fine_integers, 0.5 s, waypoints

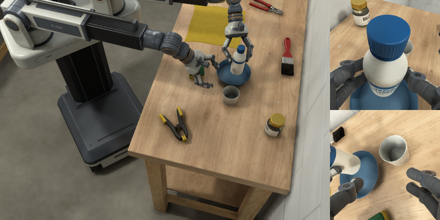R 593 369 1007, 31 57 -76, 48 -79 -39, 60, tips 0 -39 145, 12 38 146, -12 38 146. L 575 506 1010, 72 -32 -62, -41 -91 0, 45, tips 0 31 146, 12 -31 147, -12 -31 147. Camera 1252 -171 2086, -48 24 -84, 49 87 -3
59269,36934,100724,-24850,-5380,-6169,6008,0,-3909,14535,1151,3809,14634,-1152,3808,14634,57538,50614,100982,26191,-5558,12675,4455,0,3101,14563,1151,-3070,14679,-1152,-3059,14663

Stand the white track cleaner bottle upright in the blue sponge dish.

59261,37209,100639,-24924,-5232,-6148,5983,0,-3906,14542,1152,3846,14637,-1152,3846,14637,57124,50683,99758,26198,-5657,12540,2959,0,1701,14246,1151,-2000,14467,-1152,-2049,14465
